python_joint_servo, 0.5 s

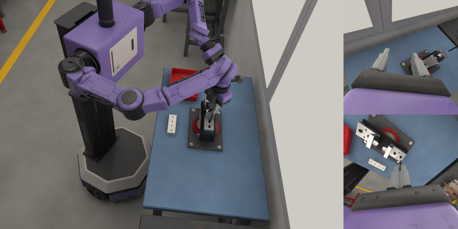R joints 93 12 106 63 -45 -135 -146, 584 -45 1094, 0 0 -100, 92 -38 0, 4. L joints 109 74 74 135 30 65 47, 533 204 1085, 80 -18 -58, -21 -98 0, 60. Torso joints 773. Base. Camera 761 -841 1980, -26 59 -76, 87 48 7
right.servo_j([1.621, 0.202, 1.857, 1.095, -0.779, -2.361, -2.551])
right.gripper.move(0.004)
left.servo_j([1.897, 1.289, 1.294, 2.355, 0.525, 1.131, 0.818])
left.gripper.move(0.060)
torso.move(0.773)
base.move(0.000, 0.000, 0.000)

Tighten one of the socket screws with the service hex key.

right.servo_j([1.589, 0.202, 1.845, 1.112, -0.842, -2.304, -2.470])
right.gripper.move(0.000)
left.servo_j([1.899, 1.289, 1.295, 2.354, 0.529, 1.132, 0.815])
torso.move(0.771)
